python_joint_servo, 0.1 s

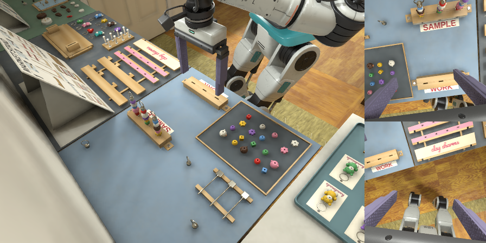R joints 105 0 -78 88 104 -102 90, 366 69 262, 0 0 -100, 0 -100 0, 128. L joints 65 56 -52 94 77 -108 55, 477 359 133, -1 1 -100, 41 -91 -1, 128. Torso joints 346. Base. Camera 650 843 565, -13 -63 -77, -95 30 -8
right.servo_j([1.827, 0.008, -1.365, 1.533, 1.823, -1.781, 1.579])
right.gripper.move(0.128)
left.servo_j([1.140, 0.982, -0.904, 1.644, 1.346, -1.888, 0.968])
left.gripper.move(0.128)
torso.move(0.346)
base.move(0.000, 0.000, 0.000)

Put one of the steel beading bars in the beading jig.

right.servo_j([1.827, 0.006, -1.365, 1.532, 1.823, -1.782, 1.579])
left.servo_j([1.123, 1.012, -0.899, 1.625, 1.330, -1.855, 0.917])
left.gripper.move(0.088)
